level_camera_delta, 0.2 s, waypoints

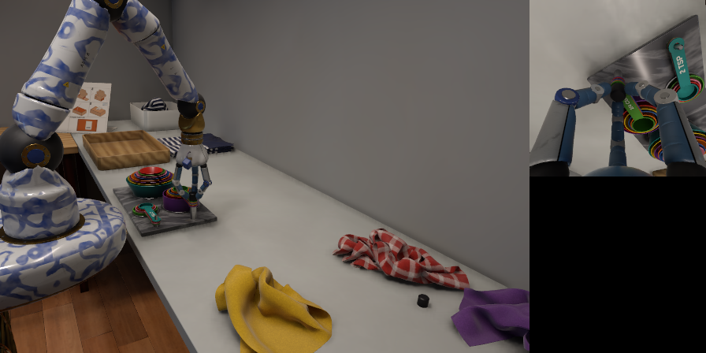R -188 405 1008, 0 100 0, -88 0 47, 21, tips 0 -19 146, 17 10 146, -16 9 147. Base. Camera 503, 1 33 95, 100 -4 0

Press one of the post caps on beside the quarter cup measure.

R500500500500500501522t500487501i512506499m487507499 B500500500
